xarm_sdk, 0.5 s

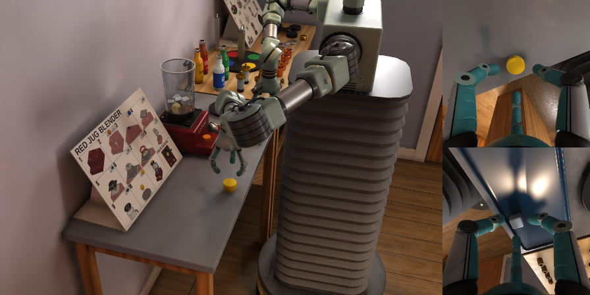R 303 -221 44, 0 0 -100, 52 -86 0, 46, tips 0 -31 146, 27 16 146, -27 16 146. L 348 273 90, 0 0 -100, 0 -100 0, 64, tips 0 40 146, 35 -20 147, -34 -20 146. Base. Camera 57 1598 1084, 19 -81 -56, -97 -23 0
right.set_servo_cartesian([302.5, -220.8, 44.3, -179.8, 0.0, 31.2])
right.set_gripper_position(276)
right.move_thumb(0.0, -30.8, 146.4)
right.move_index(27.1, 15.6, 146.3)
right.move_middle(-26.8, 15.7, 146.4)
left.set_servo_cartesian([348.3, 272.7, 90.0, -179.9, 0.2, 0.3])
left.set_gripper_position(382)
left.move_thumb(0.0, 40.0, 146.0)
left.move_index(34.8, -20.5, 146.9)
left.move_middle(-34.2, -19.5, 146.1)
base.move(0.0, 0.0, 0.0)

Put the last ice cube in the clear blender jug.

right.set_servo_cartesian([302.5, -220.9, 26.5, -179.6, -0.1, 31.7])
right.set_gripper_position(268)
right.move_thumb(0.0, -28.9, 146.4)
right.move_index(25.6, 14.7, 146.3)
right.move_middle(-25.4, 14.7, 146.4)
left.set_servo_cartesian([348.1, 272.4, 90.1, -180.0, 0.2, 0.3])
left.set_gripper_position(381)
left.move_thumb(0.0, 39.5, 145.8)
left.move_index(34.2, -20.4, 146.1)
left.move_middle(-34.5, -19.7, 146.2)
base.move(0.1, 0.0, 0.0)
